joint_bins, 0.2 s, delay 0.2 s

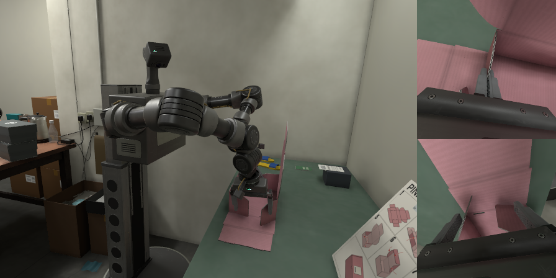R joints 105 31 -119 103 -49 8 72, 551 -165 59, 10 29 -95, -99 -1 -10, 110. L joints 104 12 -122 121 -72 -39 22, 543 138 53, 62 3 -78, 5 -100 -1, 2. Torso joints 656. Base. Camera 663 -970 493, -33 92 -23, 94 34 3

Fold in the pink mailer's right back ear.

127 106 132 116 117 133 139 254 128 127 128 128 127 128 129 1 128 128 128 128
